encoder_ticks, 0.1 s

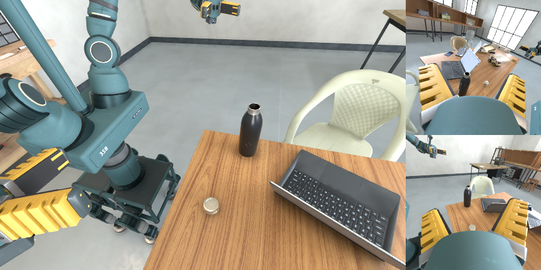R joints 41 11 -1 115 65 84 29, 450 -321 420, 48 87 -12, 86 -44 25, 87. L joints 35 8 -3 115 76 76 52, 494 327 458, 65 -76 -7, -75 -65 9, 87. Torso joints 114. Camera 660 -392 609, -26 66 -71, 95 30 -7
2513,2168,2037,3359,2783,3003,2374,87,2448,2137,2014,3354,2918,2911,2636,87,114

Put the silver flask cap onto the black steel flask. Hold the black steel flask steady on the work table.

2473,2220,2045,3334,2688,2939,2369,87,2447,2170,2014,3390,2940,2880,2563,87,114
